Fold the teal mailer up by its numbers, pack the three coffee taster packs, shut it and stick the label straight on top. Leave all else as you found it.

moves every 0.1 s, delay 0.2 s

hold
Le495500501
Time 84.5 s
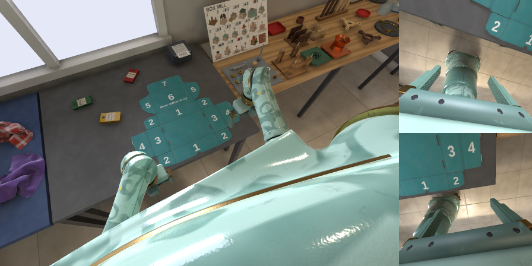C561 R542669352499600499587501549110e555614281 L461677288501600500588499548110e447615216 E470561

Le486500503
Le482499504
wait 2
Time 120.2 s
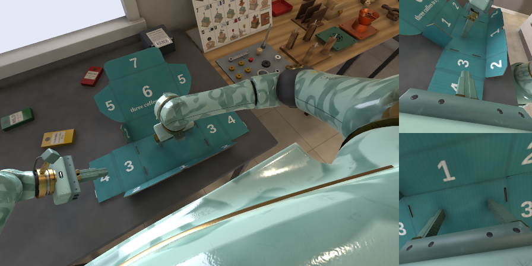C561 R477655326490598518588500548100e553586322 L430643293567565537548501412000e397600201 E470561

hold
hold
L509502481499501499500
L519504461499502499500
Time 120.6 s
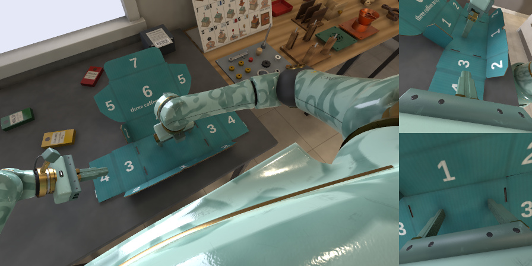C561 R477655326490598518588500548100e553586322 L430643293567564537548501412000e397600201 E470561

L522505453499502499500e505497457
L523506456499503499500
L525509470
L527511486
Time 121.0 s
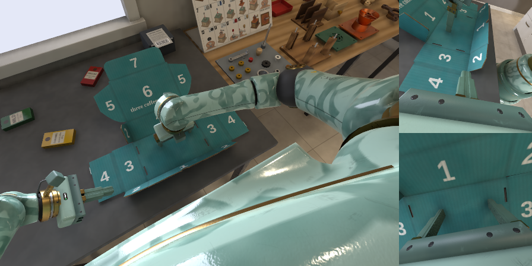C561 R477655326490598518588500548100e553586323 L438645277568564535546500411000e398599189 E470561

L524511506500501500500
L518507523
L503497534
L493488539
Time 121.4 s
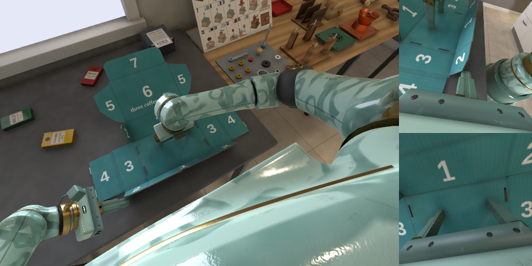C561 R477655326490598518588500548100e553586322 L449649275569564534544500410000e404603186 E470561

L500486541
L512488540e508508537
L527492531e516510530
L537497520e520510520
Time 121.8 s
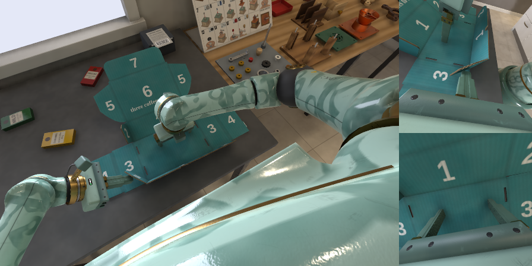C561 R477655326490598518588500548100e553586322 L451644292569564533544500410000e404605202 E470561

L538503507e521510508
L534508499
L526511494
L515510493
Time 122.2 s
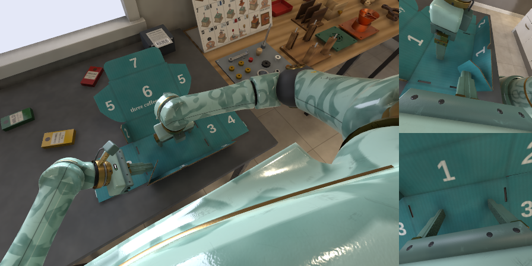C561 R477655326490598518588500548100e553586322 L466645296569564533544500410000e413609207 E470561

L492497499
L470484505
L459481501500500499500
L459484497501500497510
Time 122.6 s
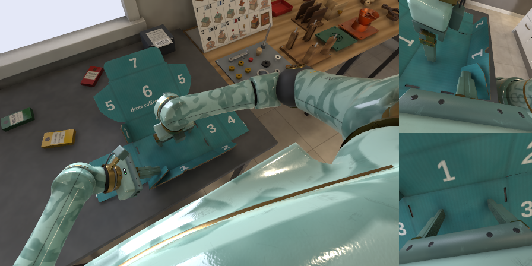C561 R477655326490598518588500548100e553586322 L464644295569565534544500410000e411609206 E470561

L465485510504500492506
L474484529506500487519e498499518
L489482541508500484500
L500480546508500484540
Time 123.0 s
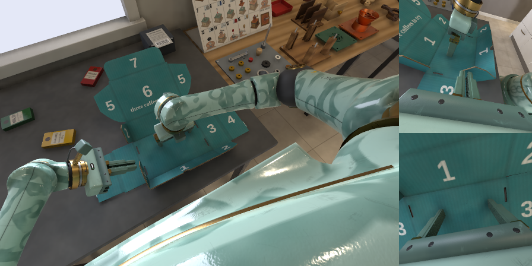C561 R477655326490598518588500548100e553586323 L450636300575554537544500410010e404605208 E470561

L501484547503499486540
L498491545498499488540
L495505533493499491540
L495517517490499494518
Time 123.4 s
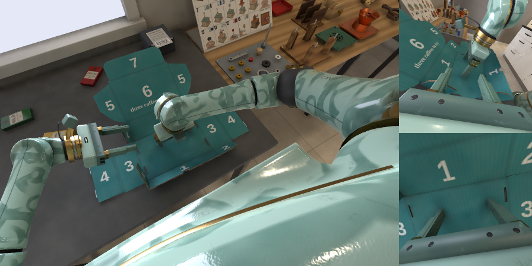C561 R477655326490598518588500548100e553586322 L449629319585535539544494410090e409604226 E470561

L501514498491500496500
L508505485493500497500
L512500476
L515500471498500500500
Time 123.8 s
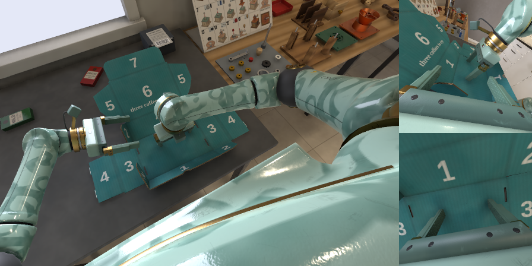C561 R477655326490598518588500548100e553586322 L450633320588533535543480412108e411603230 E470561

L516505470
L515510473497500499500
L513512476498501499500
L511513480500501500500
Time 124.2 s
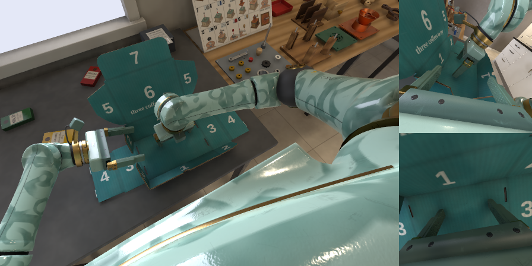C561 R477655326490598519588500548100e553586323 L456633309587533536544481412107e410607217 E470561

L507513488505501503500
L503513496508501505497
L501510503506500504500
L499512506502500503483
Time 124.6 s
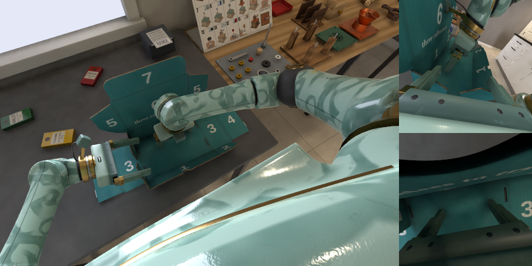C561 R477655326490598519588500548100e553586323 L459636304586533539544489411105e413609211 E470561

L498515509503501503500
L498516509504501504483
L497518509504500504500
L498516506504500504482
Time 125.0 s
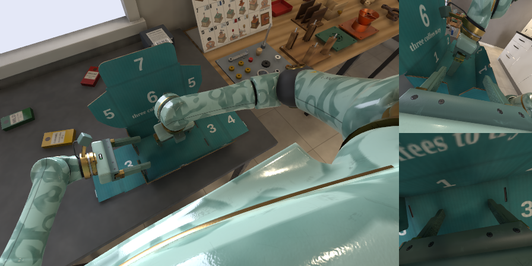C561 R477655326489598519588500548100e553586323 L458636307586533540544494410068e413609214 E470561

L498516504
L500511502500500502500
hold
hold
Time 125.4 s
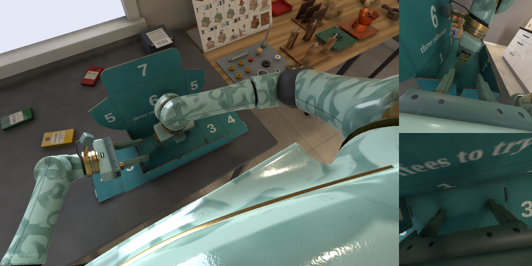C561 R477655326489598519588500548100e553586323 L458638309585533541544500410048e415610215 E470561

hold
L499510500
L499510499499500501497
L500509498
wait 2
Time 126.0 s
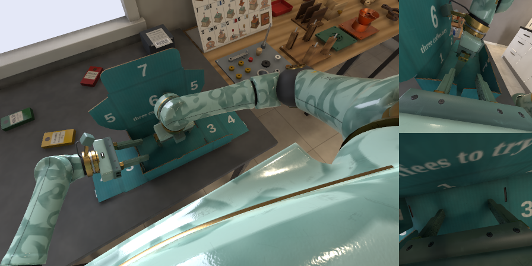C561 R477655326490598519588500548100e553586323 L458638309585533542544500410044e415610214 E470561

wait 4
R507490493500502500500
R514470487499501500486
R520459490499493501500
R527461496498482502466
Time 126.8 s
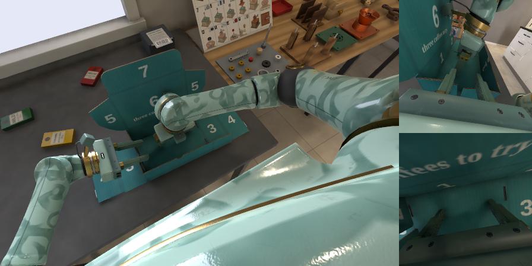C561 R479654324490598518588500547100e555586322 L459638308585533542544500410044e415610214 E470561

R534467503496469503500
R539473509496459505460
R537481516498457508460
R533489520501458511460
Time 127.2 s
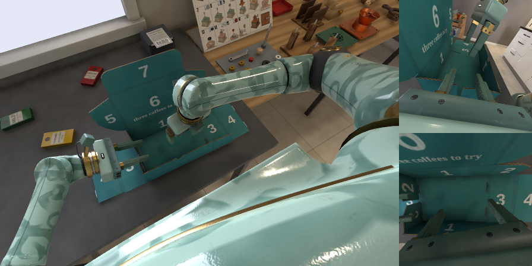C561 R490637322483598512574505567100e571576326 L458638308585533542544500410044e415610214 E470561

R528496524503461513463
R524500526504463514500
R521502528505464515489
R519504530505465515500
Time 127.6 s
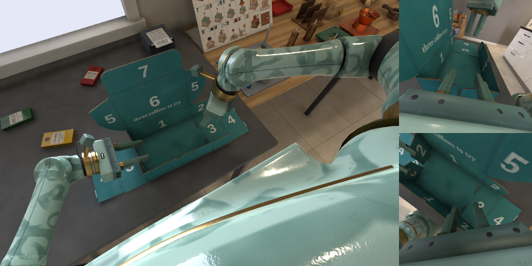C561 R505632332463593494513512598023e596563319 L458638308585533542544500410044e415610214 E470561

R516505533505467514494e498509497
R505508537503476511500
R493512538502486506495
R484518533501494502500
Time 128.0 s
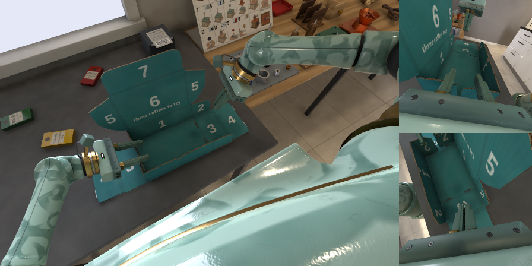C561 R513634346450584478464503593002e595566318 L458638308585533542544500410044e415610214 E470561

R480523524
R482528506500499500500
R488528488500499501500
R498523470499500504500
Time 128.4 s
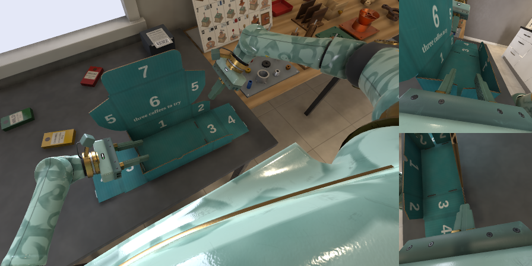C561 R508641358448581474456501590000e584573322 L458638308585533542544500410044e415610214 E470561

R505511462497501508500
R502505456495502511500
R492503454494503512513
R482502455495507511500
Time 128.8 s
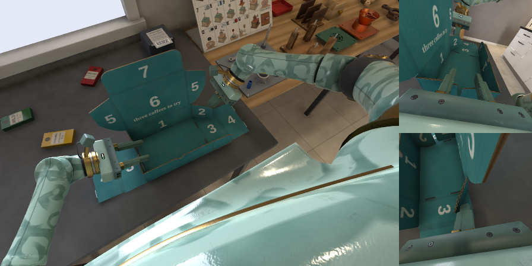C561 R506649345441576472457500590000e589578315 L458638308585533542544500410044e415610214 E470561

R474501459497510508540e511506487
R468500469498512504539e501505495
R465500480499512501540
R469500492500509501539
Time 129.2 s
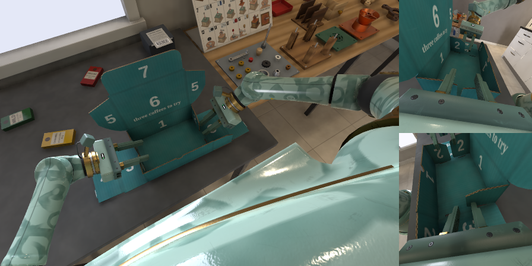C561 R497650327428565476468500595051e593581310 L458638308585533542544500410044e415610214 E470561

R476499502500506501521
R488500504
R496500502500501500500
hold
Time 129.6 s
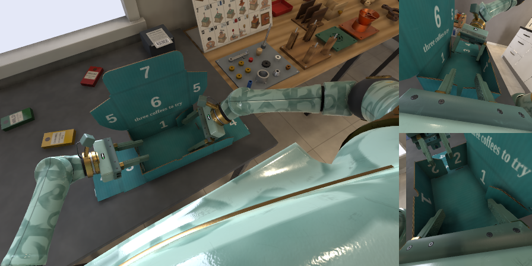C561 R486650324425564485480500598100e589584311 L458638308585533542544500410044e415610214 E470561

hold
R520499501500495500500
R540497502500489499471
R546492512500487498500
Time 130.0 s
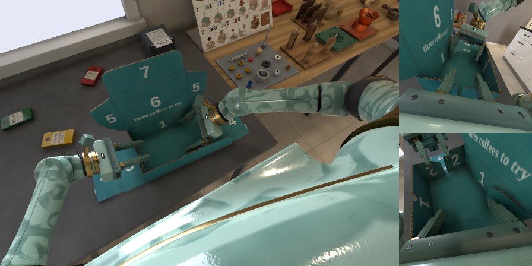C561 R486650324425564484479500598100e591583311 L458638308585533542544500410044e415610214 E470561

R542486520501488497460 L501508498
R539478514504490492460
R540472501506491486460
R540473487506494486477
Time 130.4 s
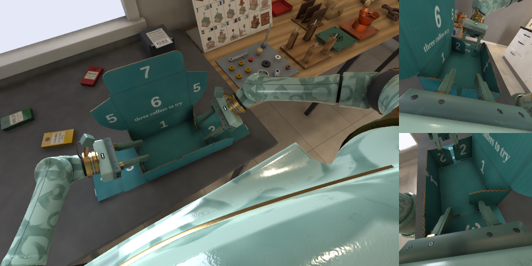C561 R503646329430566474465500594058e597576310 L458638308585533542544500410044e415610214 E470561

R538479476504497489482
R533492468502498493500
R525507465501499496500
R510524475
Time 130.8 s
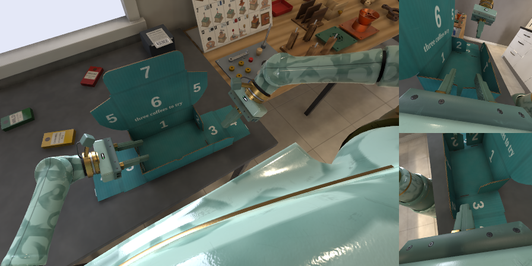C561 R522635323447581475456499590000e610556308 L458638308585533542544500410044e415610214 E470561

R497535490
R487530511498499503500
R480518527497500506500
R470509530496499509500
